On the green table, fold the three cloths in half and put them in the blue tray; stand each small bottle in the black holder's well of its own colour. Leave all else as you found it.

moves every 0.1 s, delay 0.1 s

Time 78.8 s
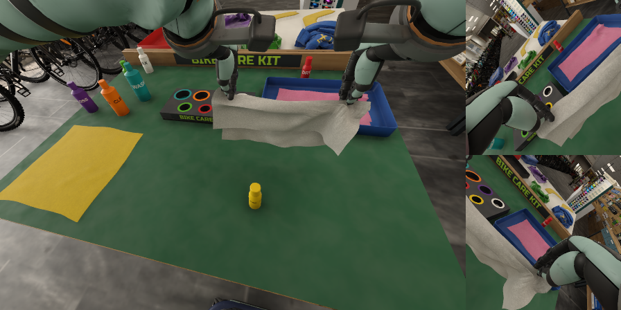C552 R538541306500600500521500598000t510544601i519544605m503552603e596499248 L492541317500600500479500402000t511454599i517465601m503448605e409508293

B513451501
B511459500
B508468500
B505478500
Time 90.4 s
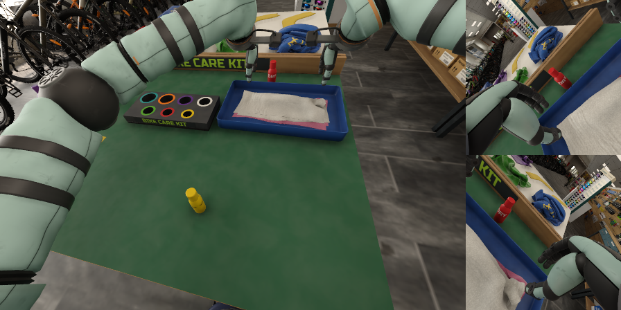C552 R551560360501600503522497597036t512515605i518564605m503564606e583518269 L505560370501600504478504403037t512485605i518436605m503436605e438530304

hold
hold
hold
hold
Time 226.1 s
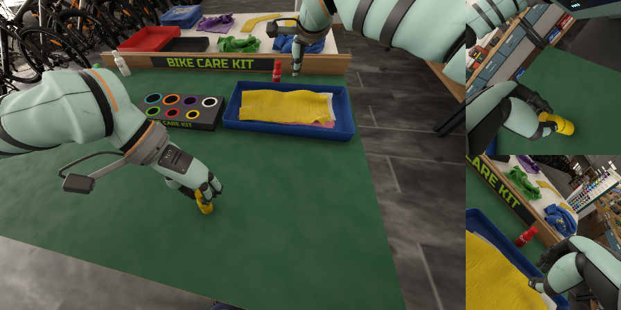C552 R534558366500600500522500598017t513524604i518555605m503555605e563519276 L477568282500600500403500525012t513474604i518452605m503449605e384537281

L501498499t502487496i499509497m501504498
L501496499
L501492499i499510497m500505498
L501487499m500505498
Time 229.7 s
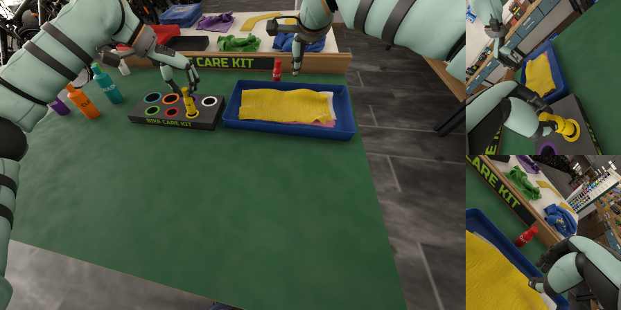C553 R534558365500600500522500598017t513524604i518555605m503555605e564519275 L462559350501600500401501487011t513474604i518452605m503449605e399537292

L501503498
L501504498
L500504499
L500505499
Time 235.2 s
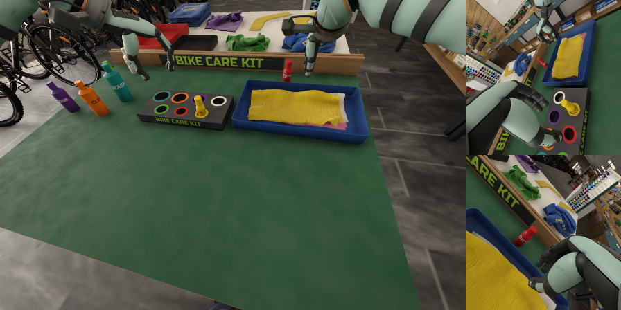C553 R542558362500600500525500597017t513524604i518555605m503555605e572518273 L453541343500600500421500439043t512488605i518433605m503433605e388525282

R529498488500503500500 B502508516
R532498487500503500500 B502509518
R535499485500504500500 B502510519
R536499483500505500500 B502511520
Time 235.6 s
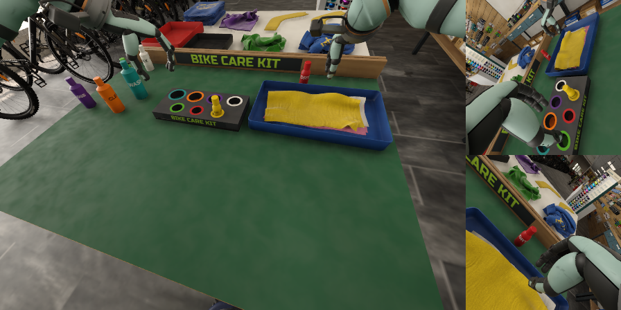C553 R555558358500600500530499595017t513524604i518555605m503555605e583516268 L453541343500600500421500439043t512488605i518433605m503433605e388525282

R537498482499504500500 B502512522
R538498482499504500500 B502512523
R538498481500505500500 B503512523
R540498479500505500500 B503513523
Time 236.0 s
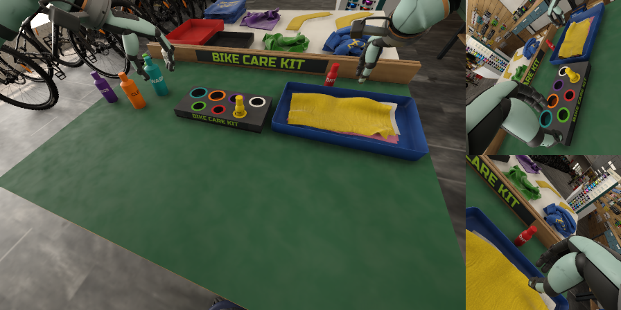C553 R572558350500600500536500593017t513524604i518555605m503555605e596515260 L453541343500600500421500439043t512488605i518433605m503433605e389525282

R540499479500505500500 B502513523
R538498478499505500500 B502513523
R538498477499505500500 B502513524
R537499477500504500500 B502512523
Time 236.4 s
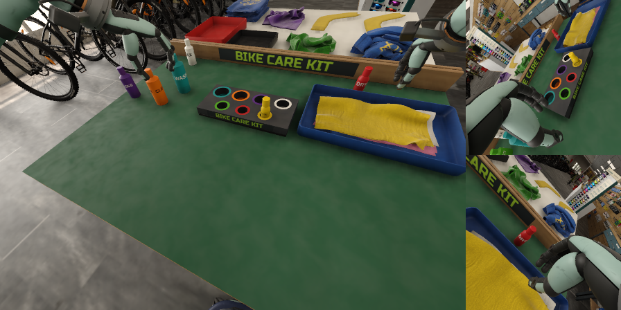C552 R589558341500600500543500590017t513524604i518555605m503555605e607514250 L453540343500600500421500439043t512488605i518433605m503433605e389525282

R536499477500504500500 B503512522
R535498477500504500500 B503512522
R532499478499504500500 B502511521
R529498479499504500500 B502510519
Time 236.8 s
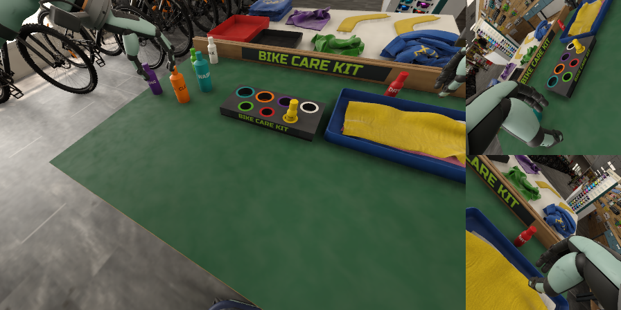C553 R604558332500600500549500587017t513524604i518555605m503555605e615515238 L453541343500600500421500439043t512488605i518433605m503433605e388525282

R527498479500504500500 B502510518
R525499481500504500500 B501509517
R522499483500503500500 B501508515
R519498484500503500500 B502507513
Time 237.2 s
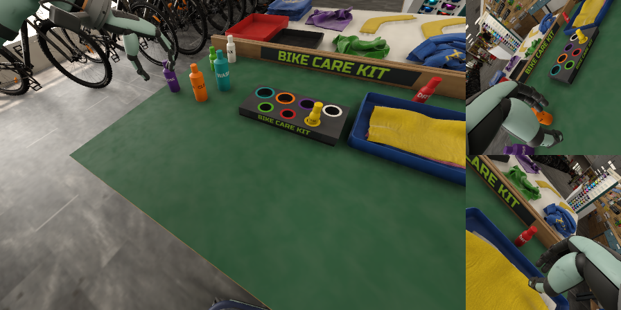C553 R616558324500600500554500584017t513524604i518555605m503555605e620515230 L453541343500600500421500439043t512488605i518433605m503433605e388525282

R517498486 B502506511
R513499489500502500500 B501505509
R510499491 B500504507
R507498493 B500503505
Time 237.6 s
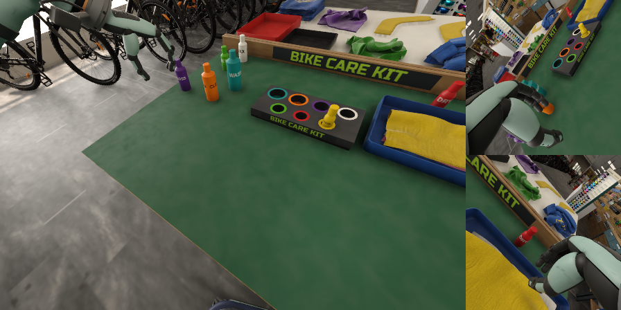C553 R622558318500600500556500583017t513524604i518555605m503555605e621516224 L453541343500600500421500439043t512488605i518433605m503433605e387525282

R504498496
hold
hold
hold
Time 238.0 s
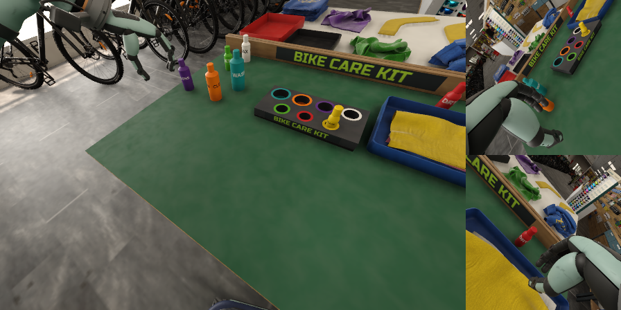C552 R624558318500600500556500583017t513524604i518555605m503555605e622516223 L453541343500600500421500439043t512488605i518433605m503433605e387525282

R499498498
hold
hold
hold
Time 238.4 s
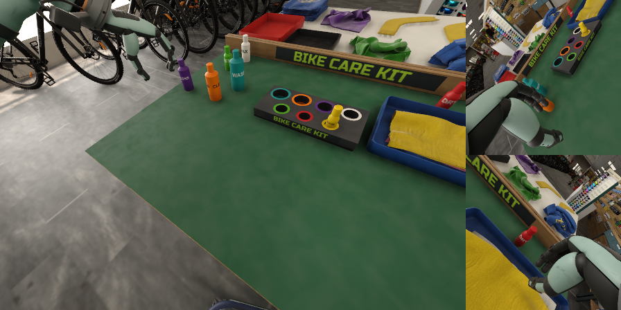C552 R624558317500600500556500583017t513524604i518555605m503555605e622516223 L453540343500600500421500439043t512488605i518433605m503433605e387525282

R500499502500501500500t500499500
R500498505t500498500i500502500m500502500
R501498510500503500500
R502498515500505500500t500497500i500503500m500503500
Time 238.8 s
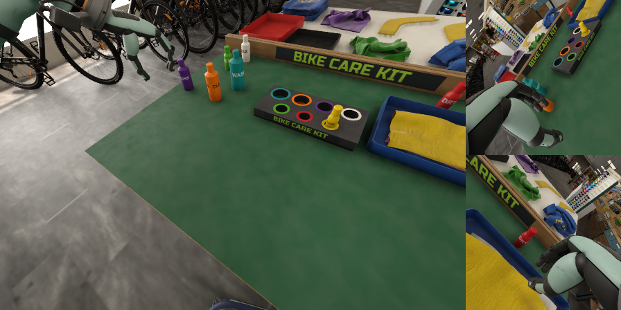C552 R624558319500600500558500582019t513523604i518556605m503556605e621516224 L453541343500600500421500439043t512488605i518433605m503433605e387525282

R502499521500506500500t500496500i500503500m500503500
R503499524500507500500
R503499526501507499500t500496500i500504500m500504500
R503498526501507499500i500503500
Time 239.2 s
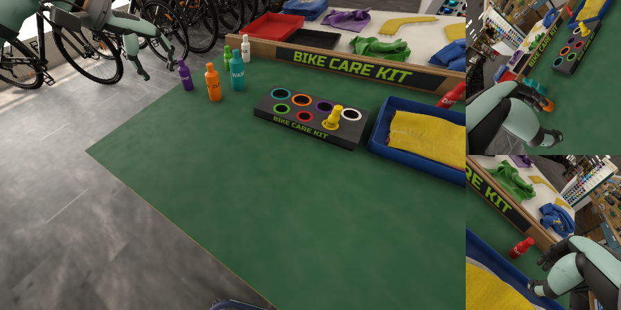C552 R626558329499600500565501576026t512520604i518559605m503559605e618516234 L453541343500600500421500439043t512488605i518433605m503433605e387525282

R503498526500507500500t500495500i500505500m500505500
R503498525500507500500t500497500i500502500m500502500
R503498522501506499500t500495500i500504500m500504500
R502498518501505499500t500497500i500502500m500502500
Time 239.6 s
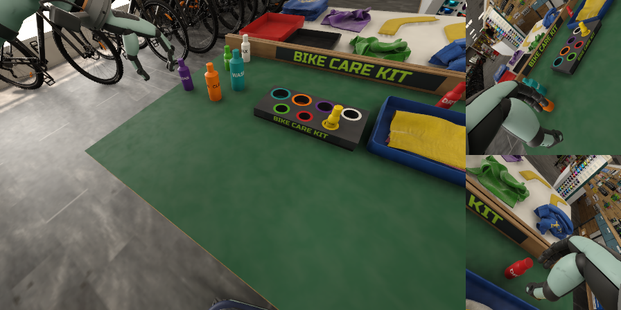C553 R627558341499600499573501569035t512515604i518563605m503563605e610518247 L453541343500600500421500439043t512488605i518433605m503433605e387525282

R501499511501504499500t500497500i500503500m500503500
R501499506
hold
R500498499
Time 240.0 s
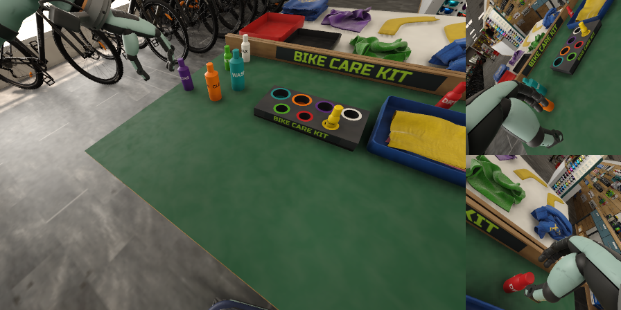C553 R628558346500600500576500565041t512512604i518566605m503566605e604519255 L453540343500600500421500439043t512488605i518433605m503433605e387525282

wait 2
R500499498
R500501498t501501500
R499504498t501506500i500497500m500499500
R499507498500501500500t500503500i500498500m500498500
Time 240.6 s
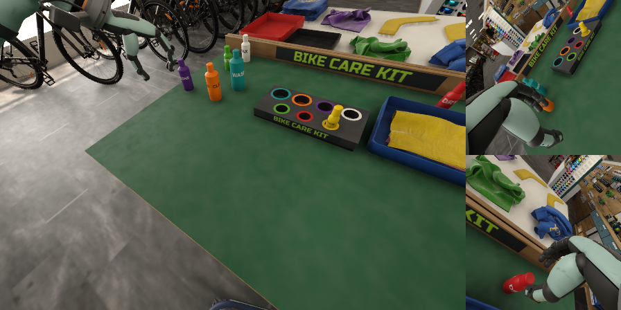C553 R628559346500600500576500565041t512512604i518566605m503567605e604519255 L453541343500600500421500439043t512488605i518433605m503433605e387525282

R499509497t500503500m500499500
R499511497t500507499i500495499m500497499
R500510498t500499500i500499500m500499500
R500507498t500504500i500497500m500498500
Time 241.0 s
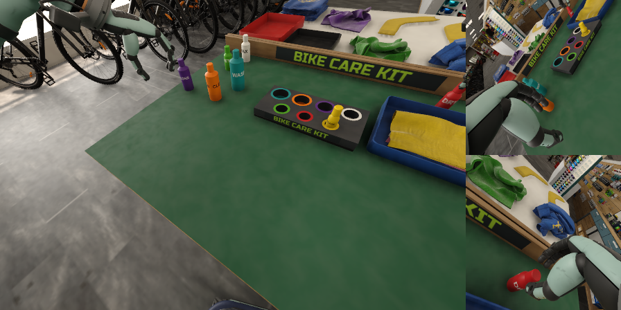C553 R628563345500600500576500565034t513517604i518563605m503565605e605521254 L453541343500600500421500439043t512488605i518433605m503433605e387525282

R499505498t500498501i500500501
R499503498t500502500i500499500
Rt500498500m500498500
Rt500499500
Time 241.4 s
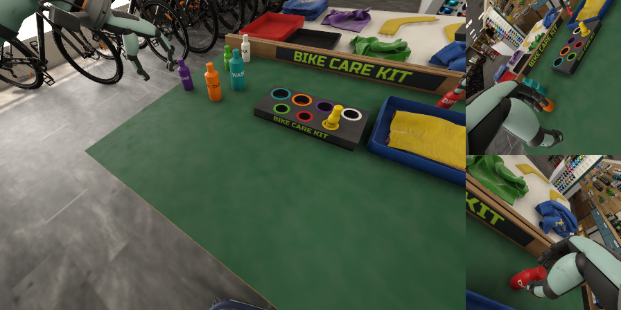C553 R628566345500600500576500565031t513518604i518562605m503563605e606522254 L453540343500600500421500439043t512488605i518433605m503433605e387525282

Rt500502500i500498500
Rt500504500i500496500m500496500
Rt500504500i500496500
Rt500504500i500496500m500496500
Rt500504500i500496500m500496500
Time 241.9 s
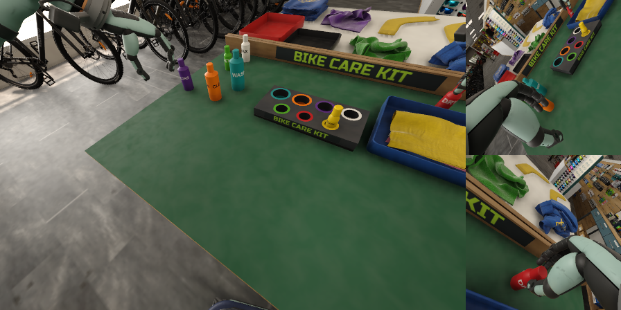C553 R628566345500600500576500565025t513521604i518558605m503559605e606522254 L453540343500600500421500439043t512488605i518433605m503433605e387525282

Rt500504500i500496500m500496500
Rt500504500i500496500m500496500
Rt500504500i500496500m500496500
Rt500504500i500496500m500496500
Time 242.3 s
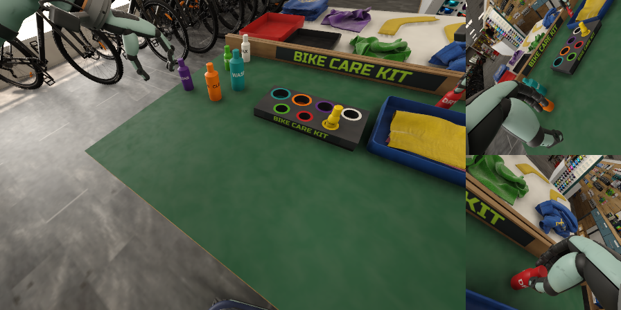C553 R628566345500600500576500565016t513525604i518553605m503554605e606522254 L453540343500600500421500439043t512488605i518433605m503433605e387525282

Rt500499500i500501500m500496500
Rt500504499i500498499m500499500
Rt501511497i500494498m500499499
Rt501513496i499492498m500498499
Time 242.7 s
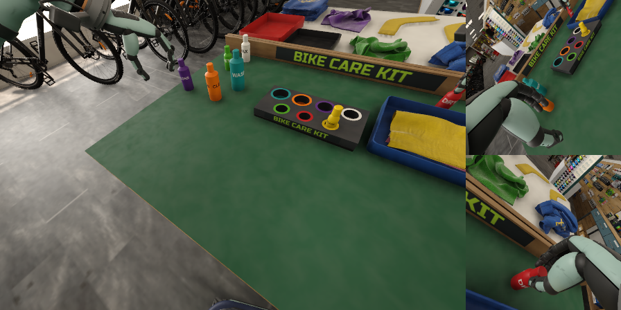C552 R628566345500600500576500565014t513525605i518552605m503552605e606522254 L453540343500600500421500439043t512488605i518433605m503433605e387525282

Rm501497498
Rm501496498
Ri500491497
Rt500511496
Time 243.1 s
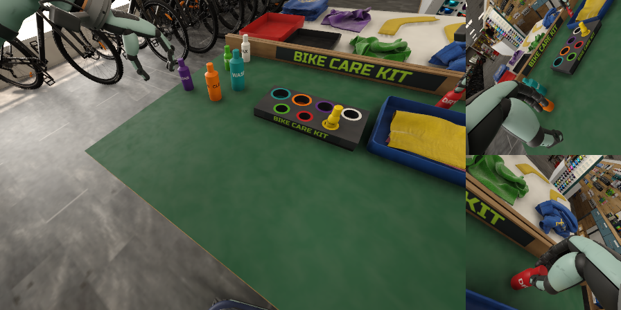C553 R628566345500600500576500565012t513528604i517552605m504552605e606522254 L453541343500600500421500439043t512488605i518433605m503433605e387525282

Rt501512496
hold
R500498499t501513496
R500496499m500495498
